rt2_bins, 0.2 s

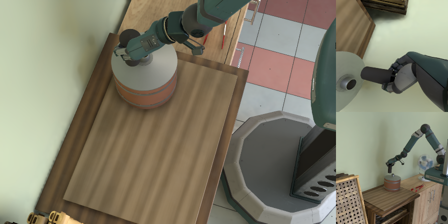R 633 106 315, 55 -39 -74, 59 81 1, 36, tips 15 18 124, 21 69 125, 4 68 125. Camera 370 659 1331, 10 -36 -93, -96 -28 0

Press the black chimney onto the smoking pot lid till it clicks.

0 118 107 127 128 127 120 199 128 128 128 128 128 128 128 128 128
